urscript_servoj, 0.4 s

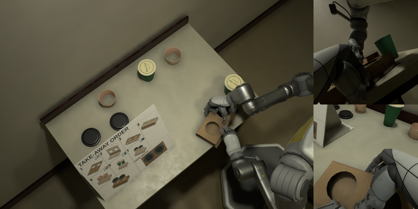R joints 21 14 -58 115 13 -80 72, 449 86 48, -27 38 -89, 96 16 -22, 53, tips 10 0 134, 16 91 136, 7 47 80, -11 43 71. L joints -33 15 -36 117 -11 1 14, 366 80 23, 58 -42 -70, -67 25 -70, 0, tips 22 -47 87, 18 -54 135, 6 -47 80, -11 -43 71. Torso joints 822. Base. Camera 238 661 1785, 25 -24 -94, -73 -68 -2
servoj([0.3588, 0.2486, -1.0062, 2.0026, 0.2343, -1.3985, 1.2504]) # right
rq_move(124) # right
set_thumb([0.010, 0.000, 0.134]) # right
set_index([0.016, 0.091, 0.136]) # right
set_middle([0.007, 0.047, 0.080]) # right
set_ring([-0.011, 0.043, 0.071]) # right
servoj([-0.5794, 0.2677, -0.6203, 2.0334, -0.1928, 0.0222, 0.2426]) # left
rq_move(255) # left
set_thumb([0.022, -0.047, 0.087]) # left
set_index([0.018, -0.054, 0.135]) # left
set_middle([0.006, -0.047, 0.080]) # left
set_ring([-0.011, -0.043, 0.071]) # left
set_torso([0.822])
set_base([0.000, 0.000, 0.0000])

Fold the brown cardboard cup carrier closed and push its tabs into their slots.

servoj([0.3379, 0.2533, -1.0226, 1.9785, 0.2022, -1.3507, 1.2425]) # right
rq_move(153) # right
set_thumb([0.010, 0.004, 0.135]) # right
set_index([0.016, 0.092, 0.136]) # right
servoj([-0.5787, 0.2675, -0.6206, 2.0371, -0.1932, 0.0192, 0.2436]) # left
set_thumb([0.023, -0.047, 0.086]) # left
set_index([0.016, -0.062, 0.136]) # left
set_torso([0.821])
set_base([0.000, 0.000, -0.0003])
